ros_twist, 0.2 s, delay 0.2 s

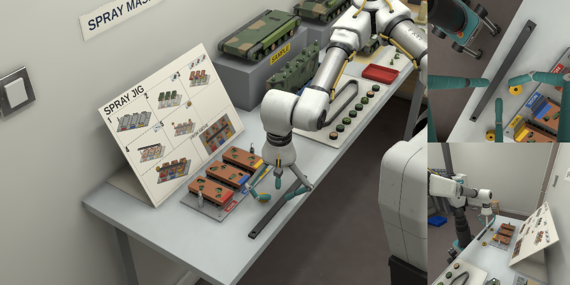R 401 -11 814, -1 -1 -100, 99 17 -1, 40, tips 0 -26 168, 23 13 168, -23 14 168. Base. Camera -201 721 1745, 60 -52 -61, -69 -72 -5

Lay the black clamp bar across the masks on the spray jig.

twist: {linear: {x: 0.001, y: -0.001, z: -0.032}, angular: {x: 0.02, y: -0.01, z: 0.00}}
gripper: {position: 0.040}
thumb: {thumb_x: 0.000, thumb_y: 0.000, thumb_z: 0.000}
index: {index_x: 0.000, index_y: 0.000, index_z: 0.000}
middle: {middle_x: 0.000, middle_y: 0.000, middle_z: 0.000}
cmd_vel: {linear: {x: 0.000, y: 0.000}, angular: {z: 0.00}}
